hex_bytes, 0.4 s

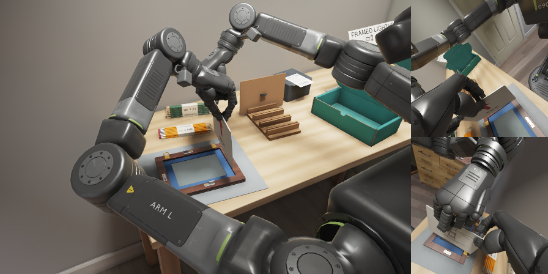R 10 419 730, 6 98 -20, -95 0 -31, 0, tips 15 40 124, 23 53 125, 7 51 125, -10 42 56, -22 41 51. L 31 417 649, 10 99 4, -96 11 -24, 0, tips 15 -40 124, 24 -53 125, 6 -52 125, -10 -40 60, -21 -39 54. Base. Camera 608, -1 60 80, 100 2 0

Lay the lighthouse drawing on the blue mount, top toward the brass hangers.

8047F97D9800800800FFF7F674D83A80F86882080E87182D800800800800800800800800800800800800FFF8008008008008008008008008008017F57EE8007F37F4800800800
